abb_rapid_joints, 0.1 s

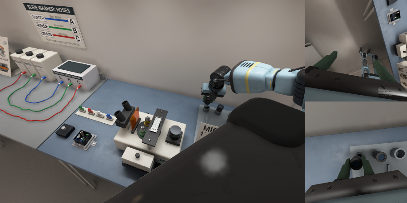R joints 78 77 -92 78 -103 56 52, 432 -628 94, 18 -17 -97, -70 -72 0, 32. L joints 113 68 -76 120 108 -109 56, 348 326 406, 0 -1 -100, 0 -100 1, 110. Torso joints 503. Base. Head -32 44. Camera 101 -44 652, 61 -38 -69, -53 -85 0
T_ROB_R: MoveAbsJ [78.0,76.6,-91.5,78.0,-102.8,55.7,51.8], vmax, fine, tool0;
T_ROB_R: g_MoveTo 32.3;
T_ROB_L: MoveAbsJ [113.0,68.0,-75.8,120.5,107.6,-108.9,55.9], vmax, fine, tool0;
T_ROB_L: g_MoveTo 110.0;
Set_torso [503.5];
Set_base [0.0,0.0,0.0];
Set_head [-32.0,44.0];

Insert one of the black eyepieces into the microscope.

T_ROB_R: MoveAbsJ [81.8,75.0,-89.5,82.1,-104.9,63.4,51.3], vmax, fine, tool0;
T_ROB_R: g_MoveTo 0.1;
T_ROB_L: MoveAbsJ [112.9,68.0,-75.8,120.4,107.5,-108.8,55.8], vmax, fine, tool0;
Set_base [-0.2,0.1,0.0];
Set_head [-32.2,44.1];
